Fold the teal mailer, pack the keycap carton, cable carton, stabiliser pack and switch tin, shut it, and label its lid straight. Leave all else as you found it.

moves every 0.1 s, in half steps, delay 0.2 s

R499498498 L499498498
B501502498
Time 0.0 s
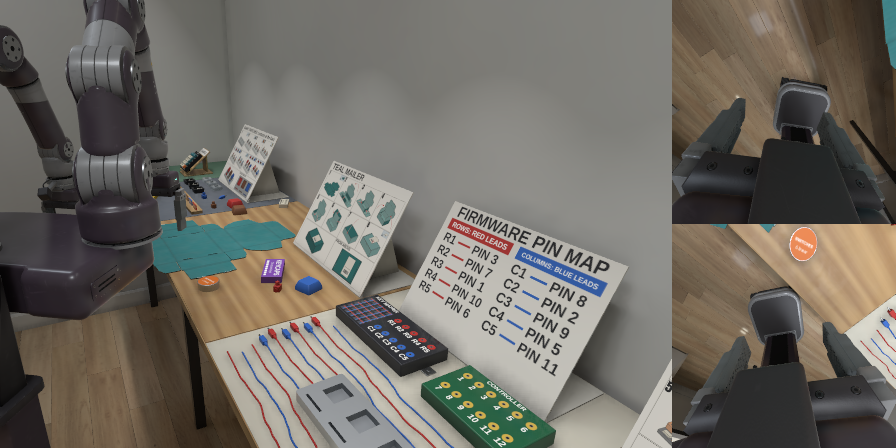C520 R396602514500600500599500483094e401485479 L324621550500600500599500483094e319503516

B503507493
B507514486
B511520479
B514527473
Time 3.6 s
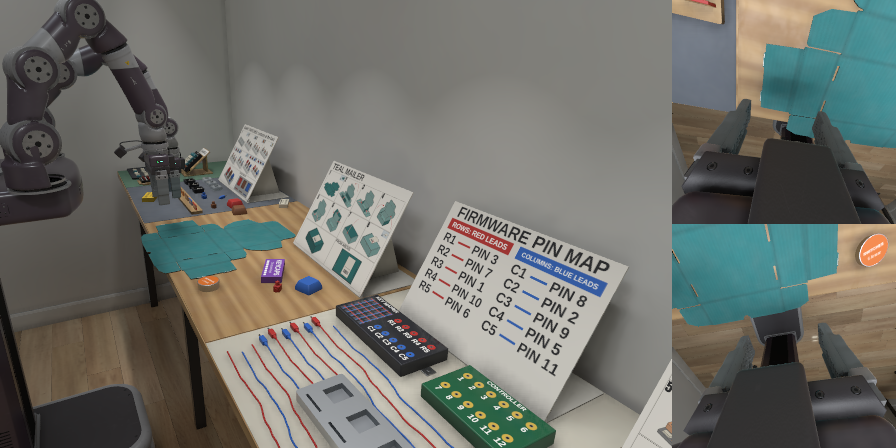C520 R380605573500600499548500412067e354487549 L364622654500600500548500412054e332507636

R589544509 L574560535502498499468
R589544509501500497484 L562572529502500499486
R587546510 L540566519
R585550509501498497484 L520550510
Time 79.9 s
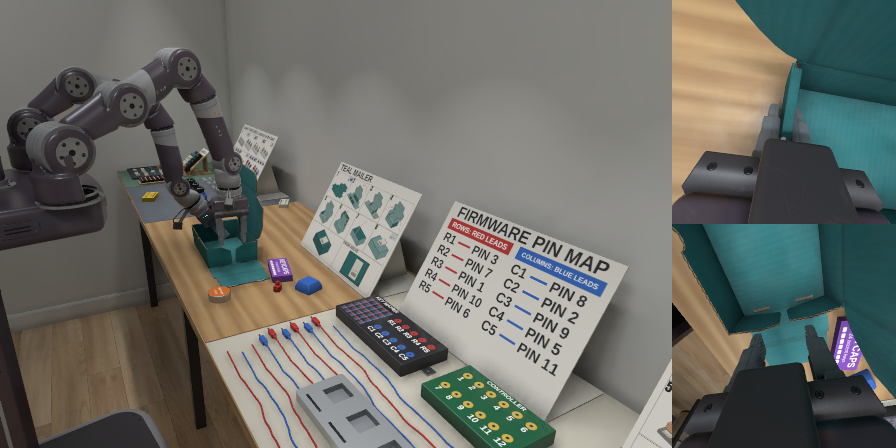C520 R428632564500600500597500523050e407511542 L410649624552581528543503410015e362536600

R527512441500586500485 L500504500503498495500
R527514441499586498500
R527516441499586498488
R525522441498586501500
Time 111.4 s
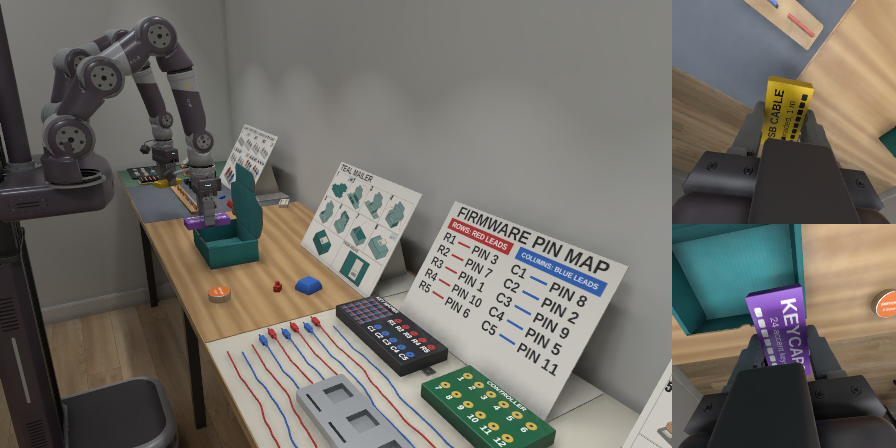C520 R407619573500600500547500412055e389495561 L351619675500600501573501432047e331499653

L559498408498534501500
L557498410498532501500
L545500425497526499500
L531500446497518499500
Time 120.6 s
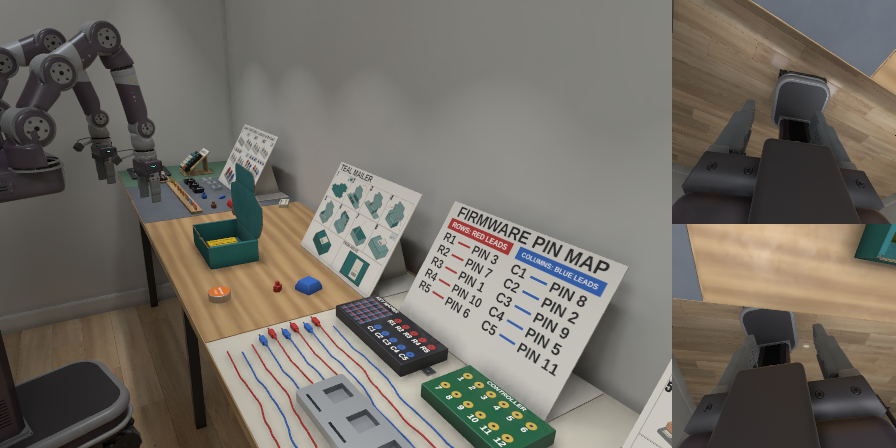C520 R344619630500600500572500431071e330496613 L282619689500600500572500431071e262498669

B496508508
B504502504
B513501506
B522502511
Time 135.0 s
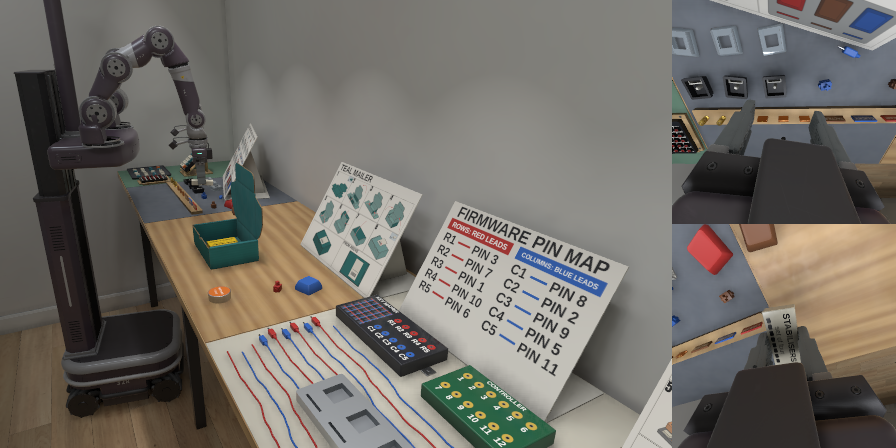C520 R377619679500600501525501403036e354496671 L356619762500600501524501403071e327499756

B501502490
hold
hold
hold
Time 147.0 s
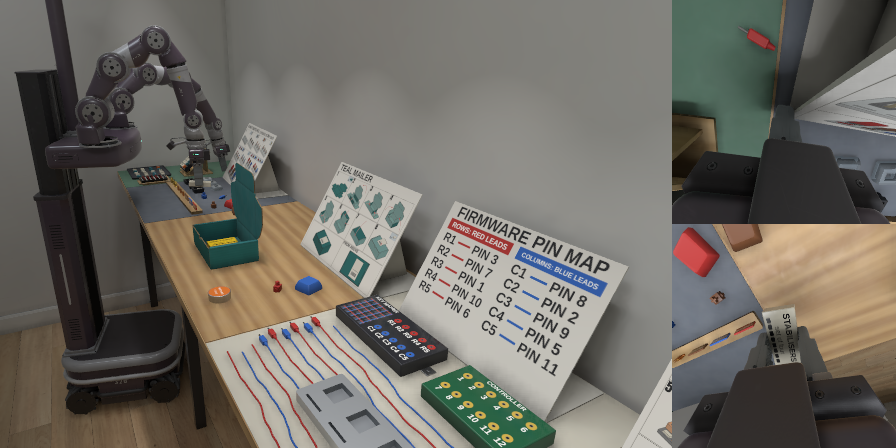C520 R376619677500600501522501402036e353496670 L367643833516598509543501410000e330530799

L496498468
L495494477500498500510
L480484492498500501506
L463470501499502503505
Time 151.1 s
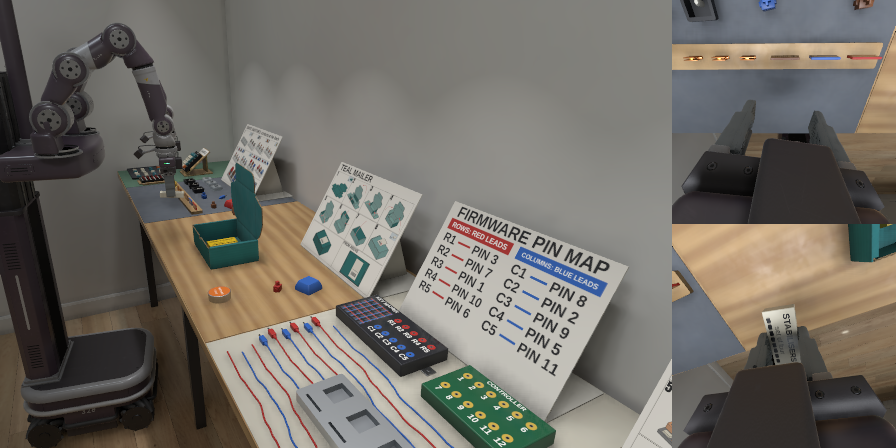C520 R360619637500600501529501404036e337496626 L335619718500600500529500404070e305499710

B492489503
B498495501
B501492502
B502482504
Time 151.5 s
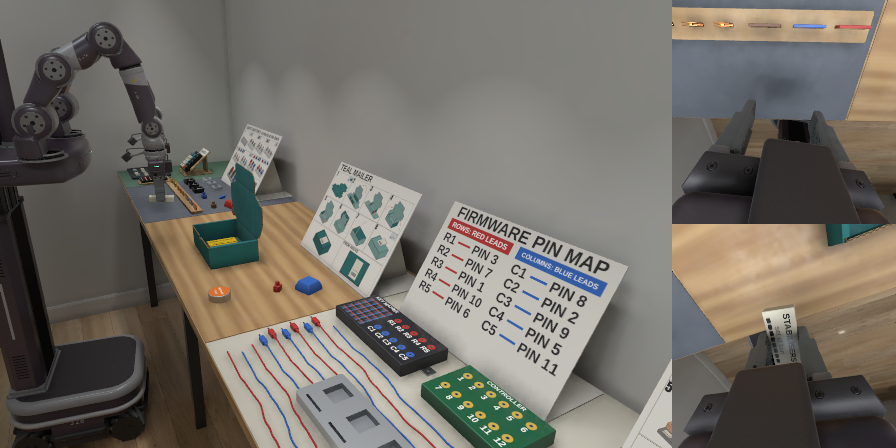C520 R356619628500600501531501405036e335496620 L330619710500600500531500405070e302499703

B502472505
B502463506
B503456508
B504449510
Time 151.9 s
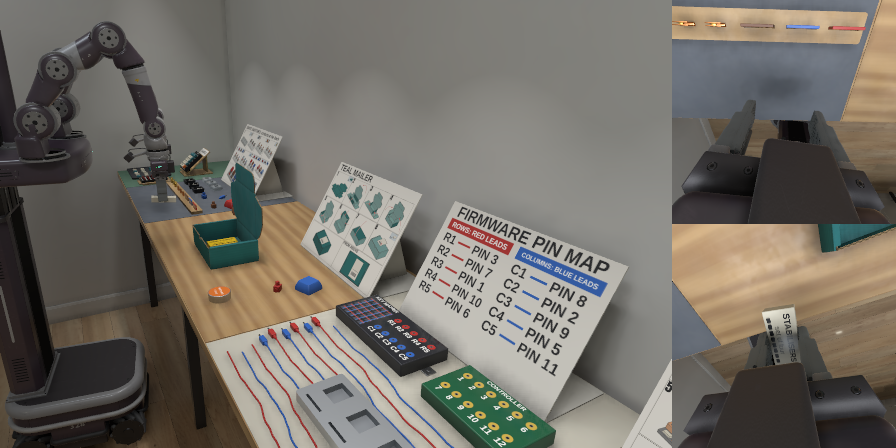C520 R360619623500600500532500405036e340496611 L333619704500600499532499405070e305499693

B504444511
B504439511
B505435512
B505432513
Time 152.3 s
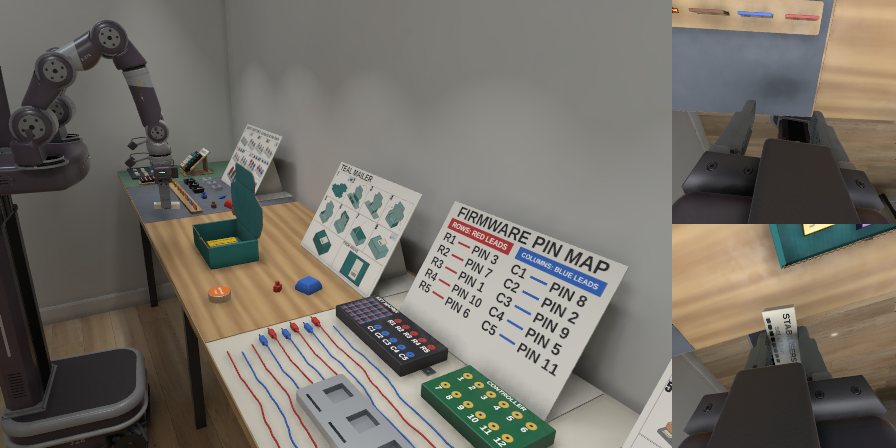C520 R370619604500600501535501406036e350496591 L340619684500600500535500406070e313499673

B505431513
B505432512
L498498501 B505434512
B505436512
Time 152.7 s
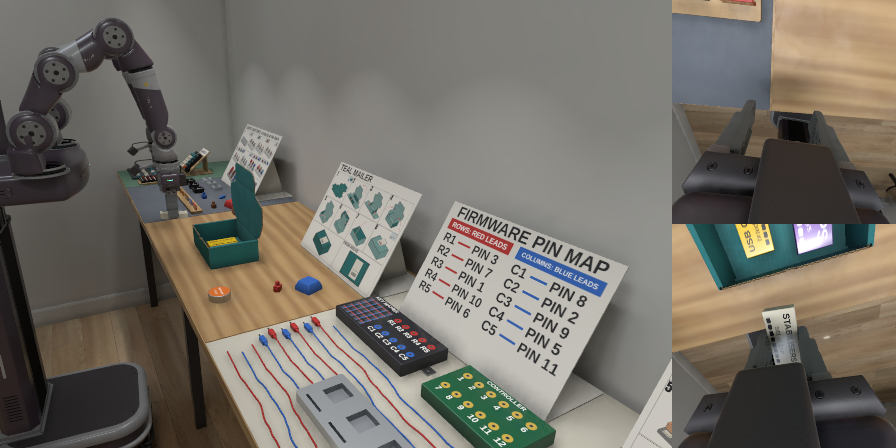C520 R383619580500600501538501408036e363496567 L350619659500600500538500408070e323499647

B505440511
B504445510
B503451509
B503458508
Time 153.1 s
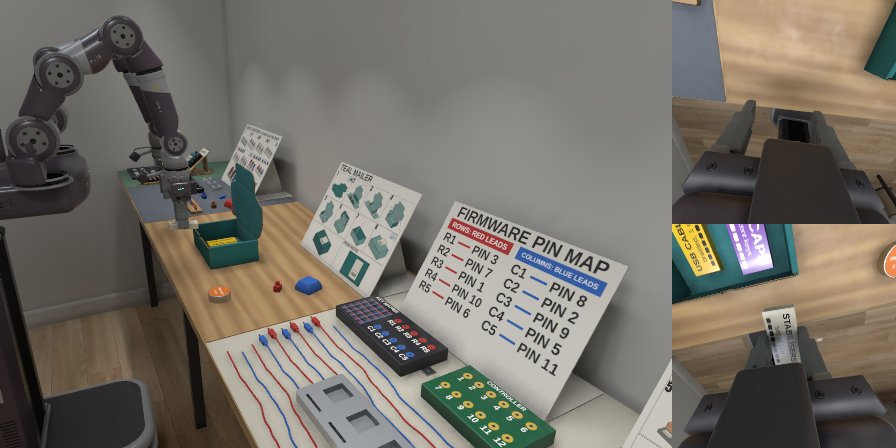C520 R396619559500600501542501409036e376496546 L360619637500600500542500409070e333499625

B502466507
B502475505
B501484503
B500492501
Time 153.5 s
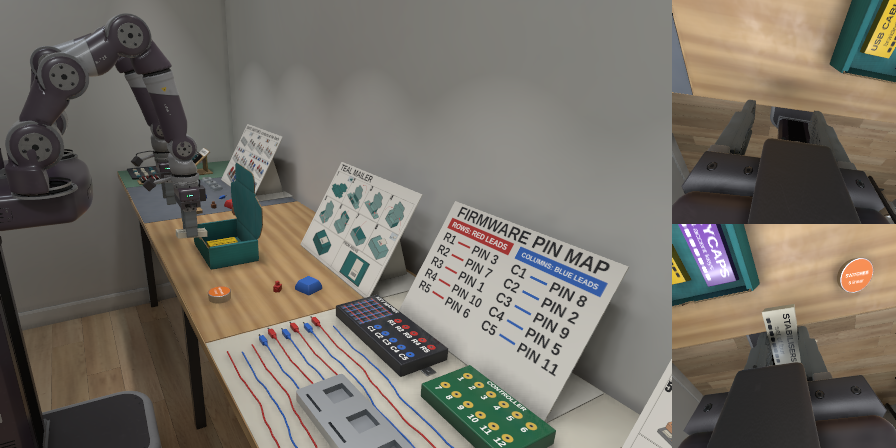C520 R404619546500600501544501410036e384496534 L367619623500600500544500410070e339499612

hold
hold
hold
hold
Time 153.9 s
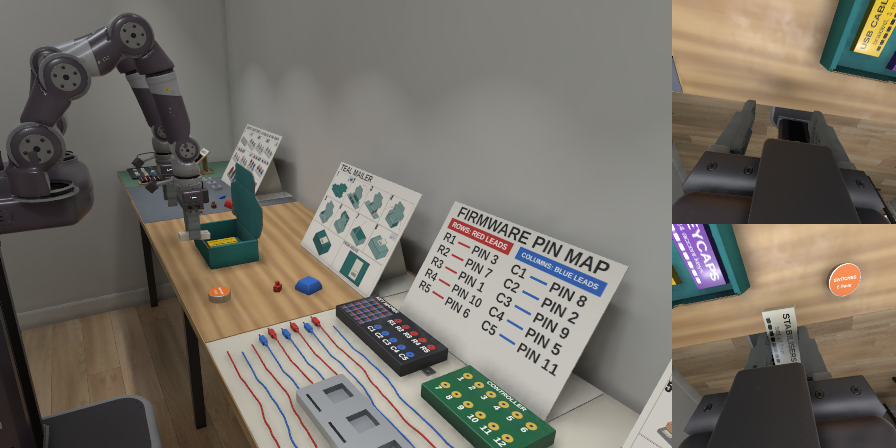C520 R405619544500600501544501410036e384496532 L368619621500600500544500410070e340499610

hold
R501502523
R503504554
R503508583
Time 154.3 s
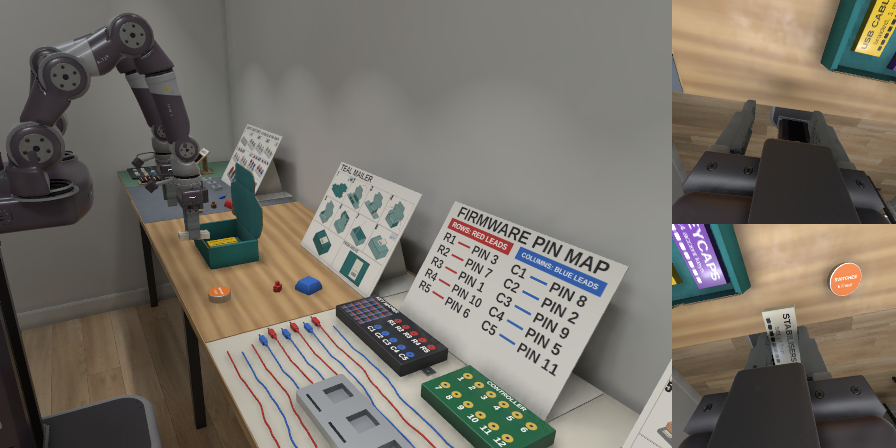C520 R405619545500600501544501410036e384496534 L368619621500600500544500410070e340499610

R505510601
R508512609
R508512609
R506512609
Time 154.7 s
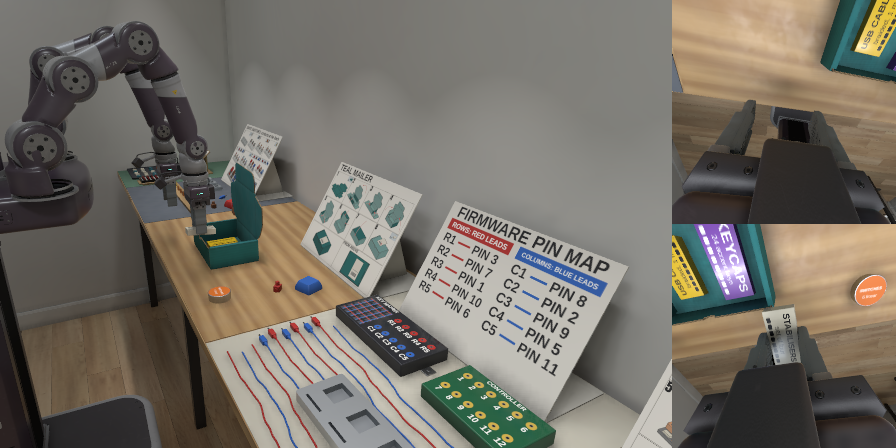C520 R407621564500600500544500410036e383502546 L368619621500600500544500410070e340499610

R506510609
R508512609502498499500
R508520604
R505544589
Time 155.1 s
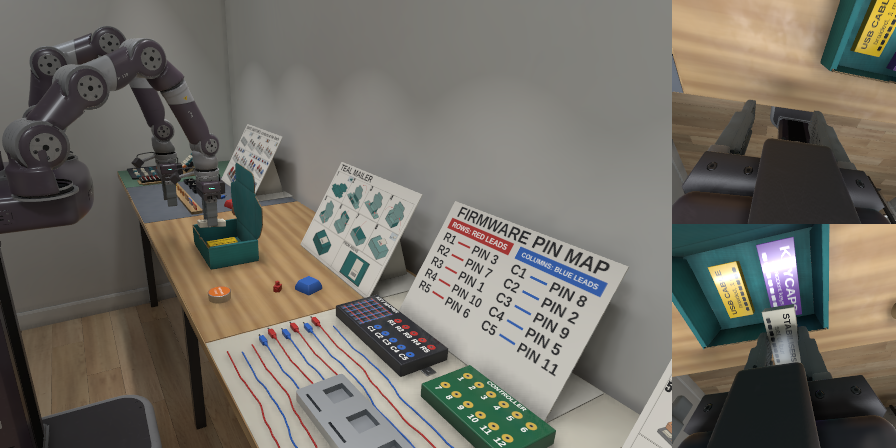C520 R409624588500600500544500410036e382512558 L368619621500600500544500410070e340499610

R504566566
R502568533
R501558510
R499544498
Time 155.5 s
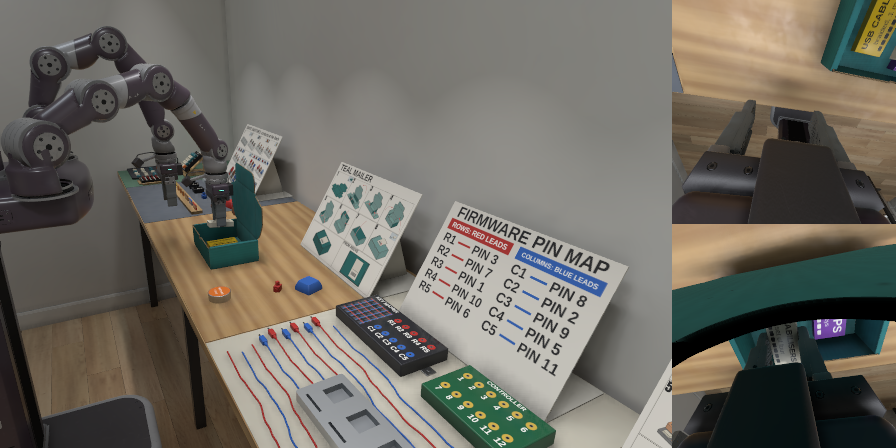C520 R410635605500600499545499411036e382528567 L368619621500600500544500410070e340499610

R499532496
R499522498
R499514498500500500512
R499508496
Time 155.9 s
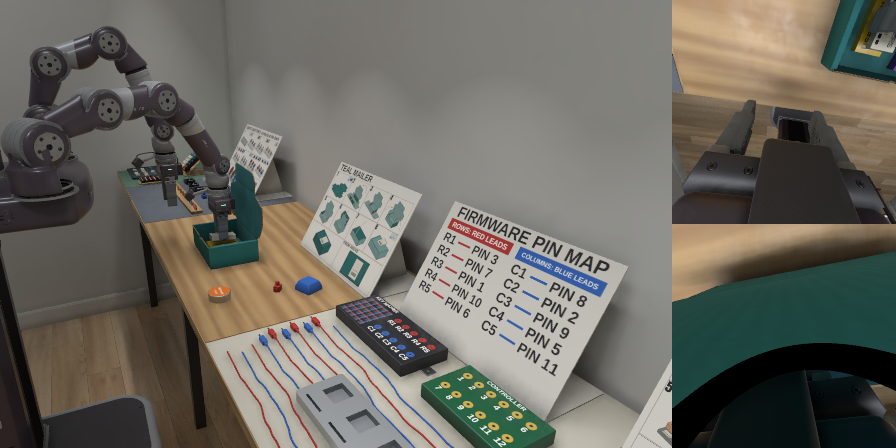C520 R410645606500600500545500411036e383535569 L367619621500600500544500410070e340499610

R499502498
hold
hold
hold
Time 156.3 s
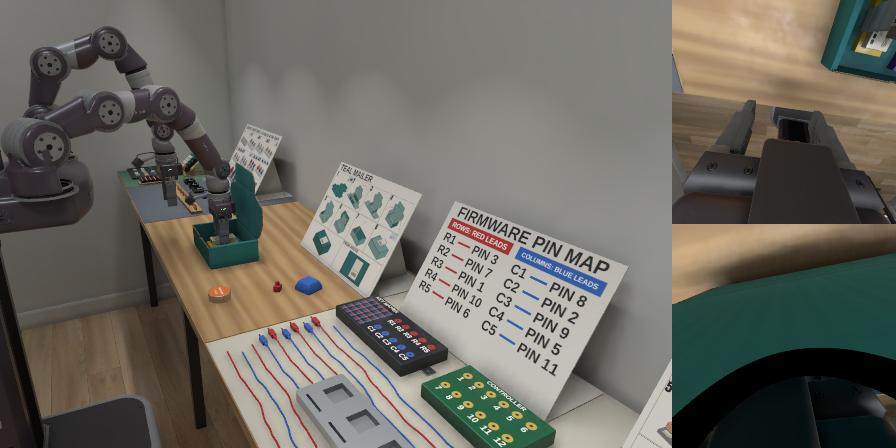C520 R410646606500600500545500411048e383536569 L367619621500600500544500410070e340499610

R499472498
R499444496500500500503
R500422481
R502412461500500500504
R506430433
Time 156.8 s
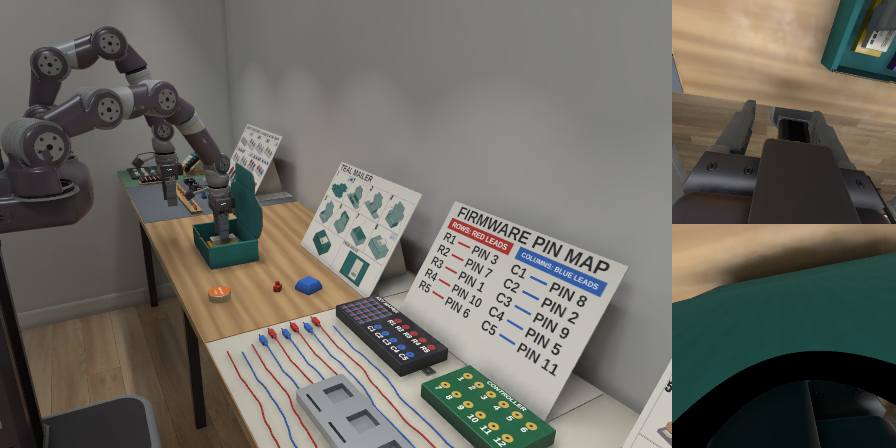C520 R410638605500600500545500411051e382527566 L368619621500600500544500410070e340499610

R510458407498502501505
R512480393
R513492389498500501505
R512494387
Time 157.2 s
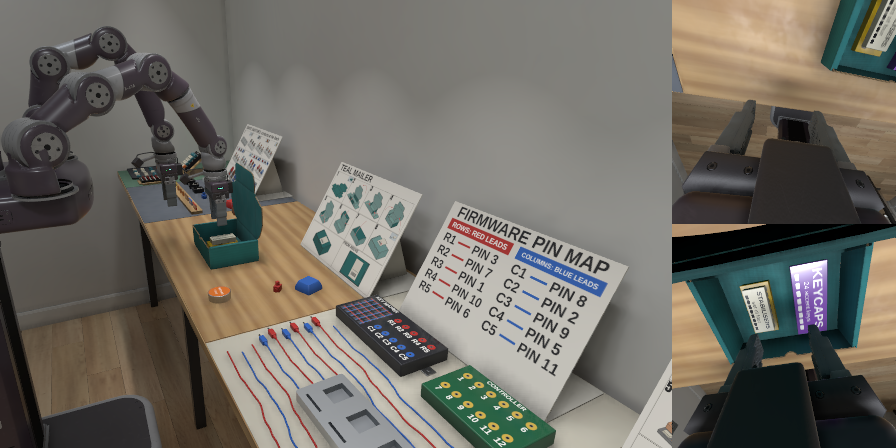C520 R412626589500600500544500410060e384512556 L367619621500600500544500410070e340499610

R512494387500500500505
R510496386
R510496386498500501506
R512494387
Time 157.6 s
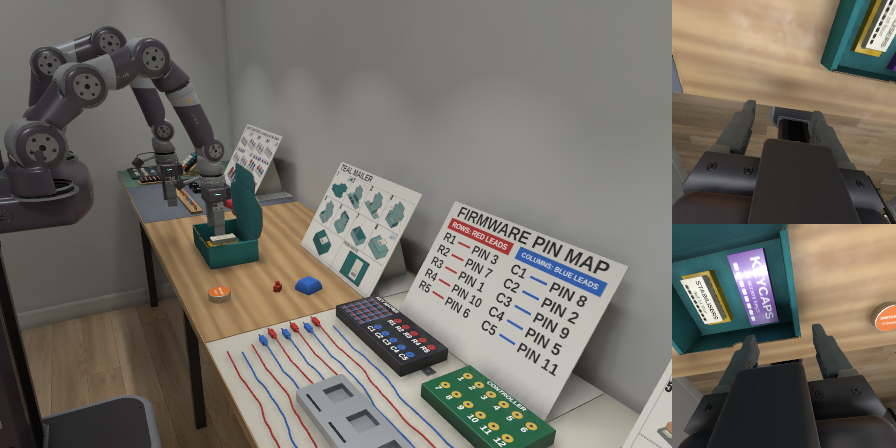C520 R415625566500600501544501410070e389506543 L368619621500600500544500410070e340499610

R511494391
R514494412497502499500
R517492429
R526498424
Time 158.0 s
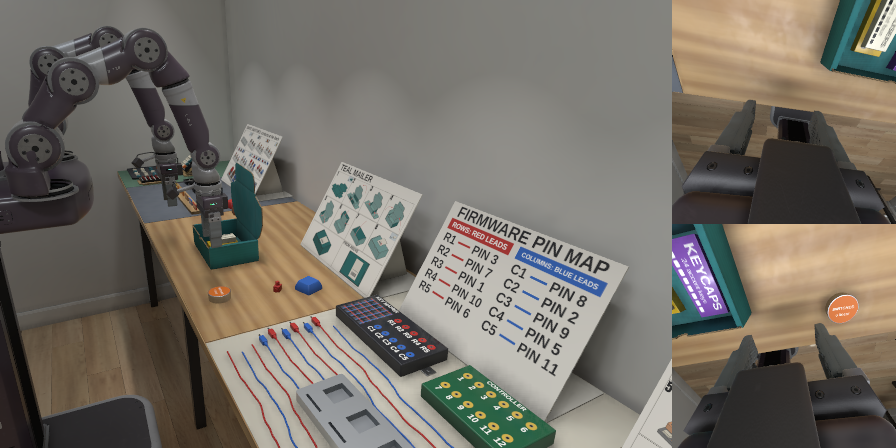C520 R417624542500600501544501410076e392502529 L368619621500600500544500410070e340499610

R531512412
R525546427
R516574451
R508576472
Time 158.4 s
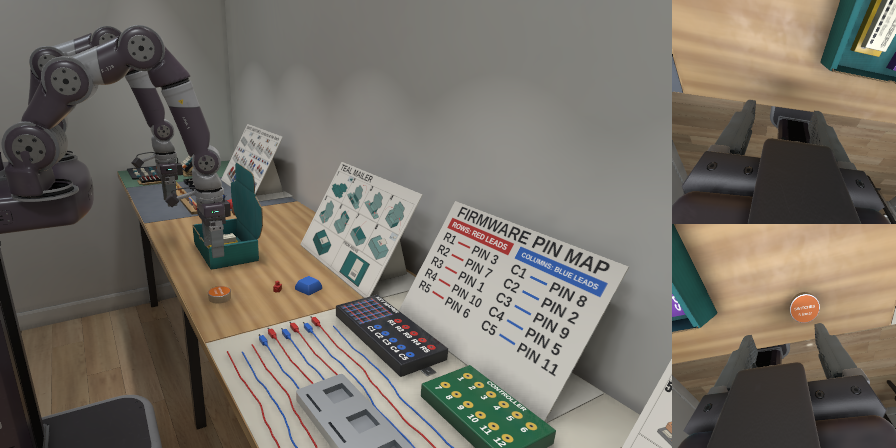C520 R423625526500600501543501410076e398506519 L367619621500600500544500410070e340499610

R502558487
R499530496
R497508499
hold
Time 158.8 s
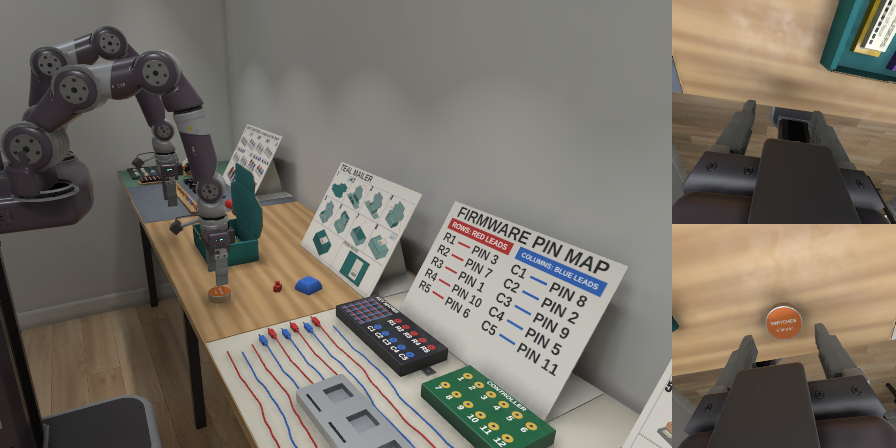C520 R425640521499600500543501410076e404516517 L368619621500600500544500410070e340499610

hold
hold
hold
R498498501
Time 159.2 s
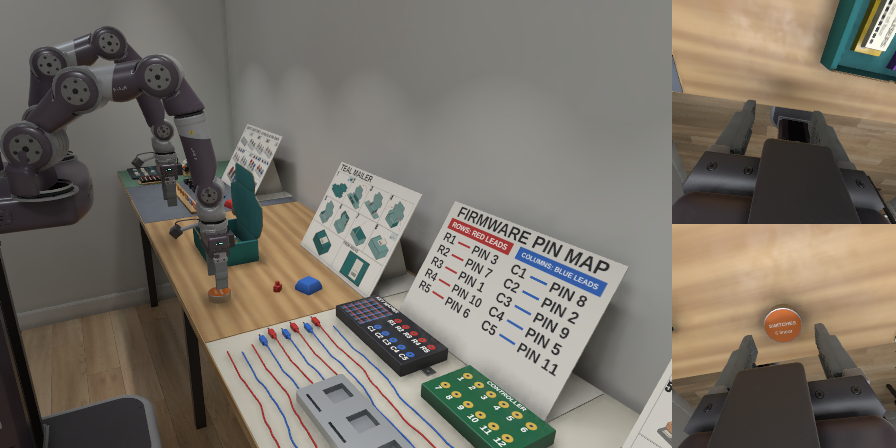C520 R425640521500600500543500410076e404516517 L368619621500600500544500410070e340499610

R499498503
hold
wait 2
R497518499500500500497
R497536499
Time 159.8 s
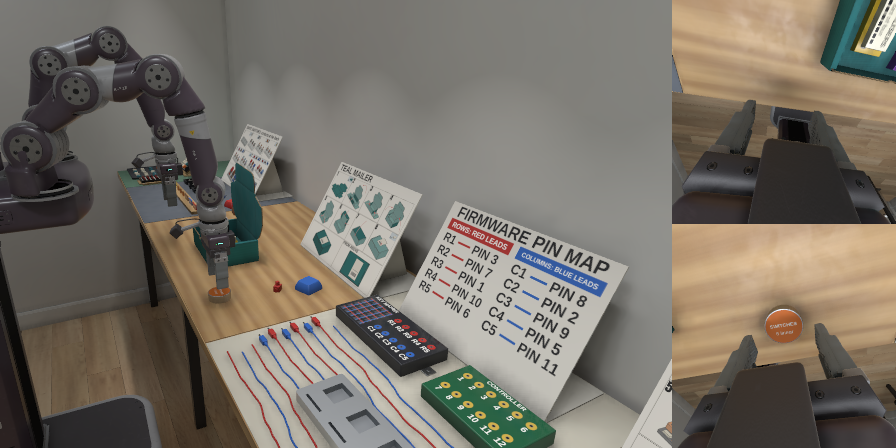C520 R425640521500600500543500410076e404516517 L368619621500600500544500410070e340499610

R498542501
R498538501499500498497
R498528501
R498518501
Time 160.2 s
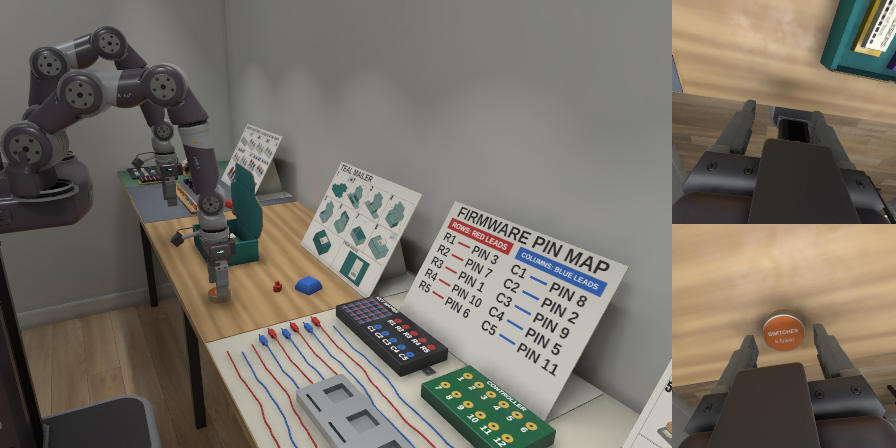C520 R425648521499600500543500410069e408524518 L368619621500600500544500410070e340499610

hold
R497500499
R499498498500500500482
hold
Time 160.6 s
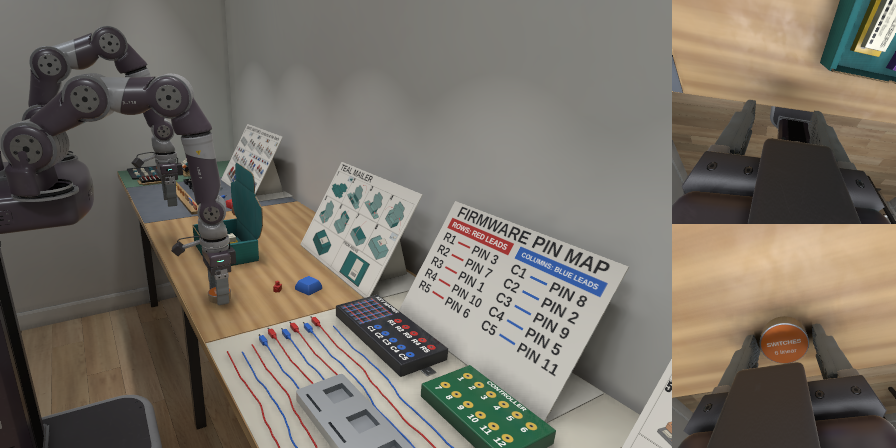C520 R425652521500600500543500410070e408526518 L368619621500600500544500410070e340499610

hold
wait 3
R498498501
R498490501
R498476501
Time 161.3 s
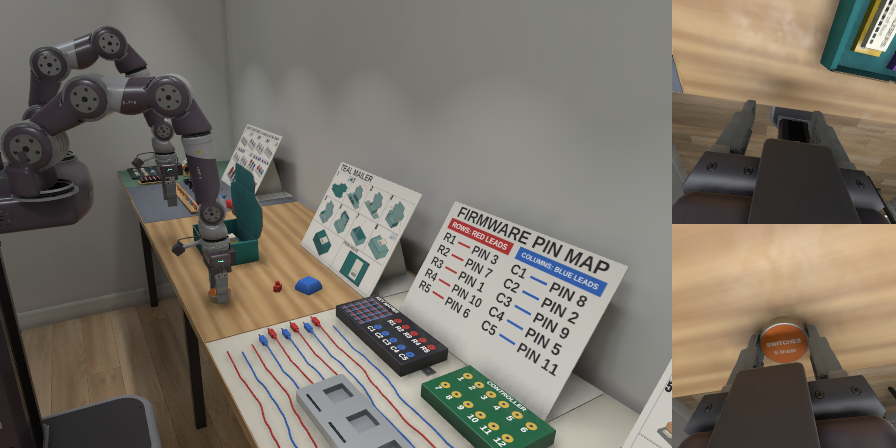C520 R425652521500600500543500410056e408527518 L368619621500600500544500410070e340499610

R498440501
R498406501
R491390505
R484394516
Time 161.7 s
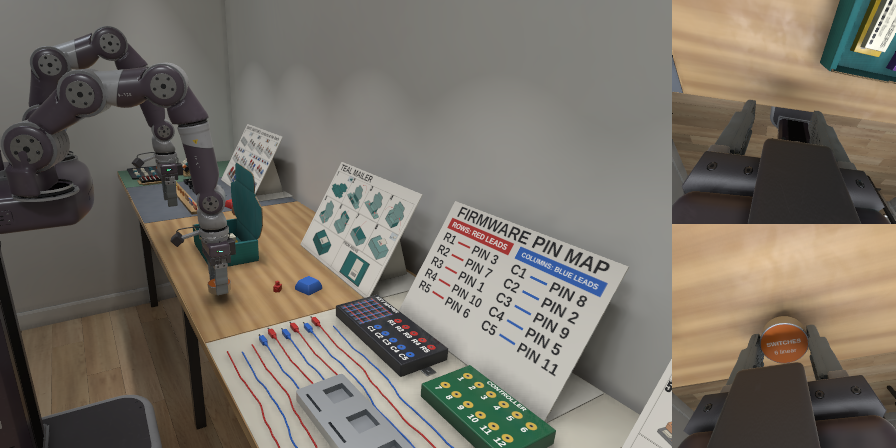C520 R425640521501600500543500410056e404516518 L368619621500600500544500410070e340499610

R466414538
R446438559501500502500
R433464574
R429484580
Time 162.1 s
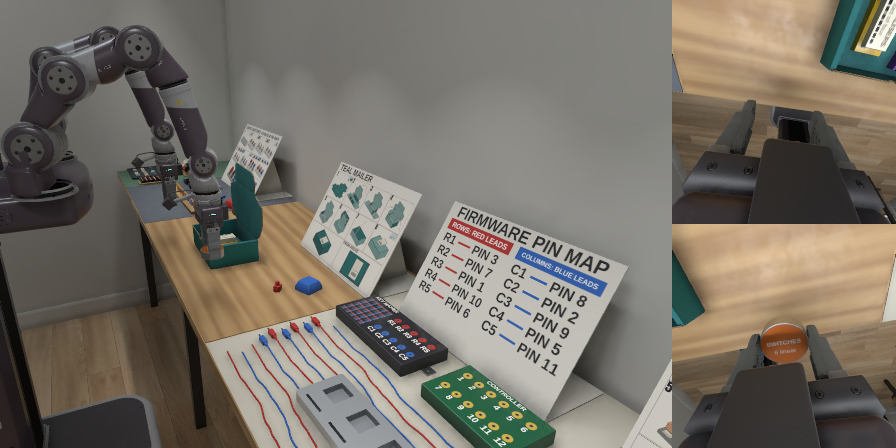C520 R418621529501600500543499410056e392500522 L368619621500600500544500410070e340499610

R440496568
R456498548
R474498525
hold
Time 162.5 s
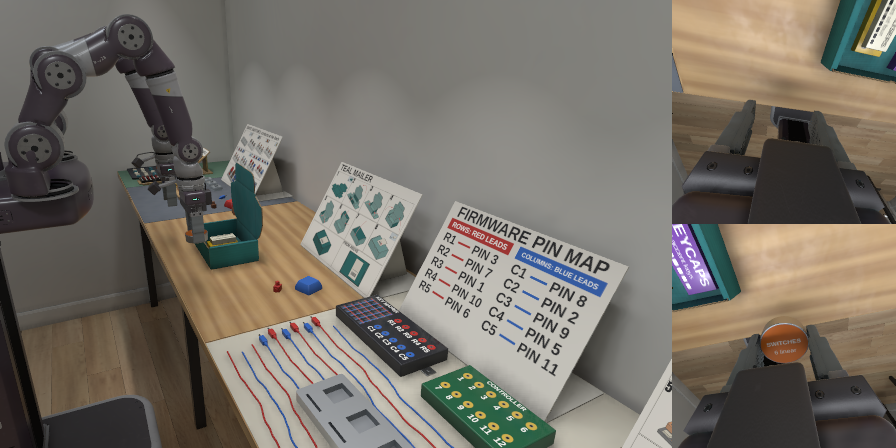C520 R406619543500600499544499410056e384497531 L367619621500600500544500410070e340499610

hold
hold
R505502522
R515508548e513514534 Le498500501
